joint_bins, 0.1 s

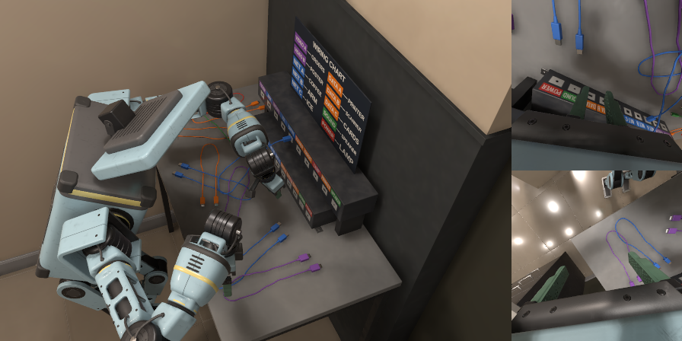R joints 136 71 -85 126 111 -105 59, 361 -323 241, 0 1 -100, 2 100 1, 110. L joints 118 13 -93 89 75 -94 109, 548 44 118, 28 18 -94, -55 84 0, 29. Torso joints 429. Base. Camera 347 -1015 1388, 9 67 -74, 99 -12 1

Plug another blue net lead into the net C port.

128 128 128 128 128 128 128 255 126 114 124 116 128 130 136 67 128 128 128 128
